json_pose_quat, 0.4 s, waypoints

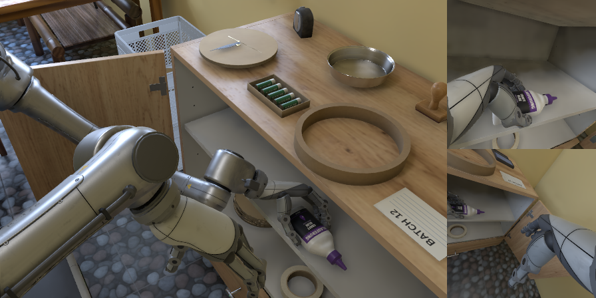R 672 -62 248, 0 0 -100, 100 0 0, 104, tips 9 -10 133, 25 112 135, 7 113 135, -11 113 131. L 814 220 30, 55 -45 -70, -70 -71 -10, 59, tips 12 -11 134, 25 -84 135, 6 -88 135, -12 -85 131. Camera 778 -404 783, -19 73 -65, 97 23 -2
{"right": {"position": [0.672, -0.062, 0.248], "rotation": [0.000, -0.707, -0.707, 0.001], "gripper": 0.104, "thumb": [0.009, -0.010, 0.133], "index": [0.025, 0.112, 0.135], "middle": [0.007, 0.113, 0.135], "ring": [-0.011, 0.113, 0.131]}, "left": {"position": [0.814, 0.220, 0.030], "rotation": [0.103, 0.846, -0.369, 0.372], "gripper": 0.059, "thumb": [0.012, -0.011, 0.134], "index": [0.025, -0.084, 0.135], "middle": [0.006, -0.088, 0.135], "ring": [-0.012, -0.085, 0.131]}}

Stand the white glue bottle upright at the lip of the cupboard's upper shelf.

{"right": {"position": [0.671, -0.062, 0.248]}, "left": {"position": [0.814, 0.221, 0.030], "rotation": [0.101, 0.846, -0.369, 0.372], "gripper": 0.062, "thumb": [0.012, -0.009, 0.134], "index": [0.025, -0.086, 0.135], "middle": [0.006, -0.089, 0.135], "ring": [-0.012, -0.088, 0.131]}}
